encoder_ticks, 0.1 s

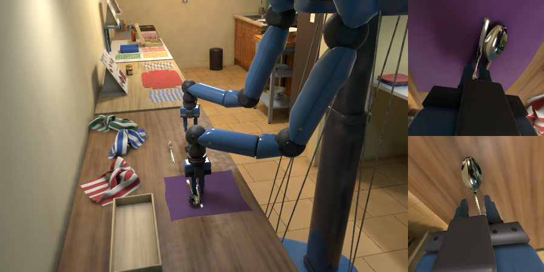R joints 44 13 83 0 -97 -118, 394 -523 833, 0 0 -100, 96 -28 0, 40. L joints -29 12 82 0 -94 118, 460 6 819, 0 0 -100, 100 -1 0, 18. Torso joints 738. Base. Camera 647 1065 1540, -18 -89 -42, -98 21 -2
2554,2200,2994,2050,949,703,40,1719,2190,2978,2048,978,3395,18,738,0,0,2048

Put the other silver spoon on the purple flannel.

2552,2197,2975,2048,977,710,40,1720,2189,2978,2048,978,3395,18,738,0,0,2048
